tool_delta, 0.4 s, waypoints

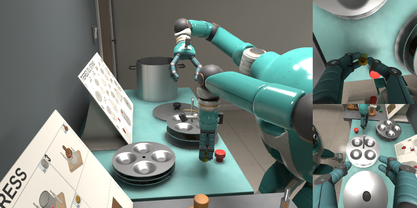R 112 279 1005, 2 75 -66, -99 -9 -13, 64, tips 0 -41 146, 12 40 147, -12 40 147. L 140 430 694, -1 100 0, 13 0 99, 11, tips 0 13 145, 12 -17 147, -12 -15 147. Base. Camera 1356, -1 36 93, 100 2 0

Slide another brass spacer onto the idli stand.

R500500500500500500499t500500500i500500500m500500500 L512548417500500520489t500490496i500509497m500508497 B500500500
